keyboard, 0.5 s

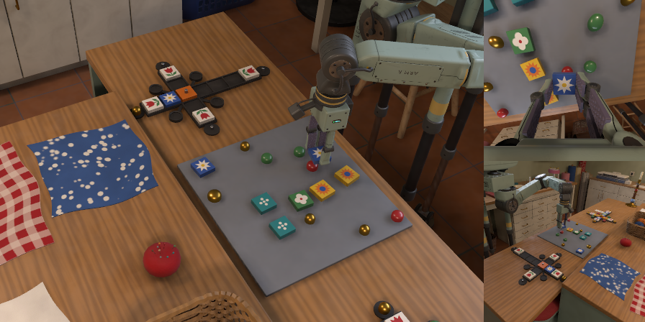R 219 983 975, 0 100 -1, -29 1 96, 39. Camera 1054, 4 73 69, 100 -5 0

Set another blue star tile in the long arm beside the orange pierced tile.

> a85 w82 q4 x9
